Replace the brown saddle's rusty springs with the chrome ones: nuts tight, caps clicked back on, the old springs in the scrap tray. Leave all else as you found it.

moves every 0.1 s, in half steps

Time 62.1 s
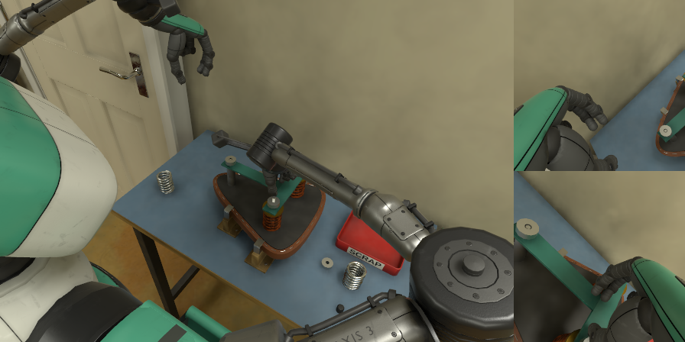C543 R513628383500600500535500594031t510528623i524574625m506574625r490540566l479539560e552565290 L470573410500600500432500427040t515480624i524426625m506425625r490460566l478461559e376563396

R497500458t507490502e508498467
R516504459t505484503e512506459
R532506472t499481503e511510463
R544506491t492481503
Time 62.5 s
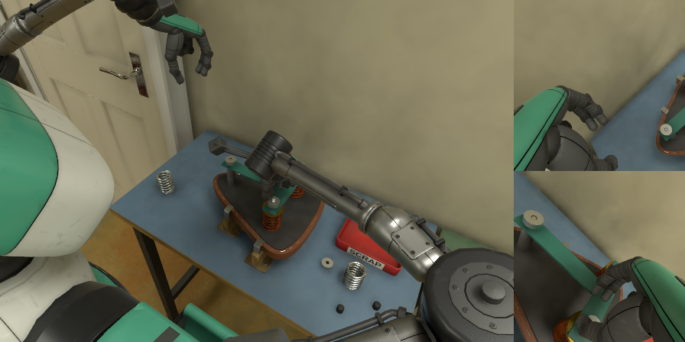C543 R514627377500600501535499594034t528525623i524574625m506574625r490540566l479539560e553565284 L469573410500600500432501427040t515480624i524426625m506425625r490460566l478461559e376563396

R542508514t487484501
R530512531t486492500
R506512536t487499500
R487510533t487507500
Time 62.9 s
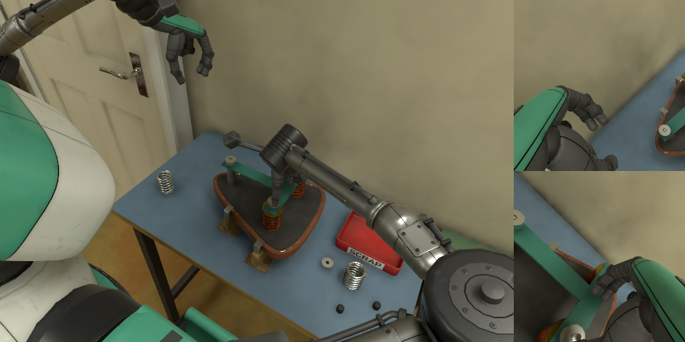C543 R518626382499600499535501594058t518500624i524574625m506574625r490540566l479539560e553565286 L470573410500600501431500427040t515480624i524426625m506425625r490460566l478461559e377563396

R475508518t490515500
R469508504t497522500
R473506487t504526501e497490499
R481506473t511526501
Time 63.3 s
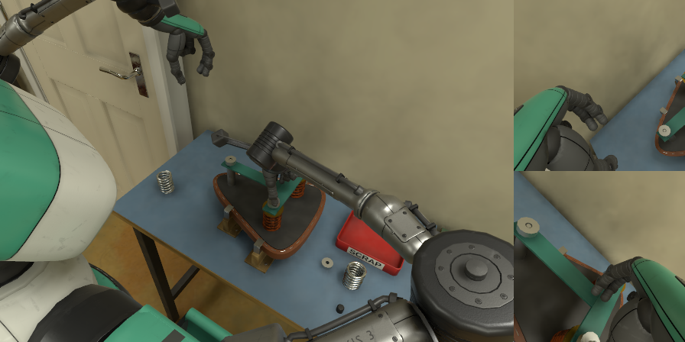C543 R513627382500600499535501594052t499507623i524574625m506574625r490540566l479539560e551564289 L470573410500600501431500427040t515480624i524426625m506425625r490460566l478461559e377563396

R496504467t516524500
R514506469t518520499
R528506485t518515499
R537508502t515510499
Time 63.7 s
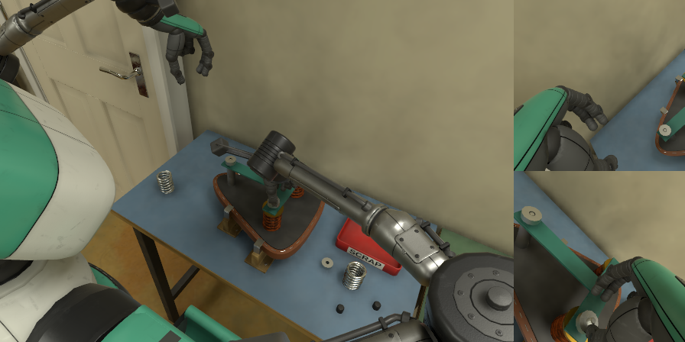C543 R515626376500600500535500594036t513523624i524574625m506574625r490540566l479539560e553565283 L470573410500600501432501427040t515480624i524426625m506425625r490460566l478461559e376563396

R533508524t510509499
R525508537t505511498
R507510545t501516498
R491510542t500522497
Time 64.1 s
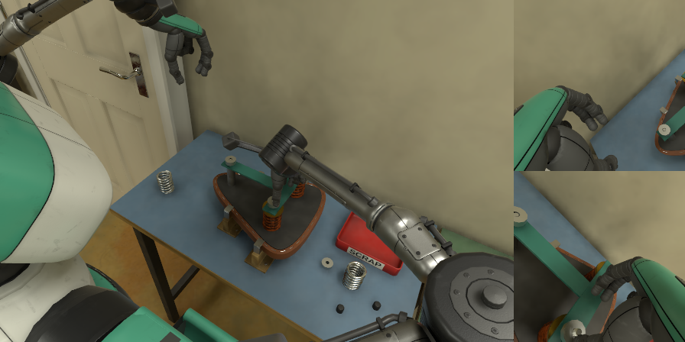C543 R518626381500600499534501594053t518505625i524574625m506574625r490540566l479539560e553565286 L470573409500600501431501427040t515480624i524426625m506425625r490460566l478461559e376563396

R475508529t502530496e489492532
R468506512t507536496e492490518
R470504495t512539495e497494503
R477504479t518540494e503498486
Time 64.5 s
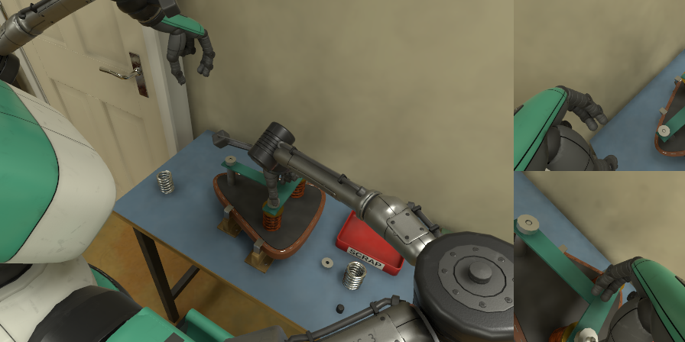C543 R514627381500600498535501594049t503510623i524574625m506574625r490540566l479539560e552564289 L471573409500600501431500427040t515480624i524426625m506425625r490460566l478461559e377563396

R494504474t521537494
R510504477t522532493
R527506492t521526493
R536506510t517521493
